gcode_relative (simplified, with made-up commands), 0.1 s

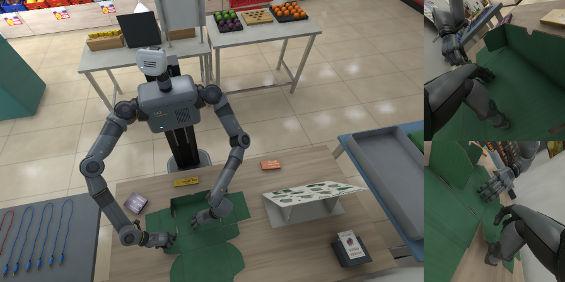R 645 -185 823, 34 16 -93, 5 98 19, 27, tips 17 16 107, 27 76 109, 6 44 75, -13 40 67. L 571 19 796, 3 -4 -100, 2 100 -3, 96, tips 17 12 122, 29 -106 123, 6 -107 125, -18 -107 121. Base. Camera 846 37 1975, -54 12 -83, 26 96 -4

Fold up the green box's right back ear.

T1 G91 G1 X-0.2 Y3.2 Z4.2 A0.0 B0.0 C0.0 S23.4
T2 G91 G1 X0.0 Y0.0 Z0.0 A0.0 B0.0 C0.0 S86.9
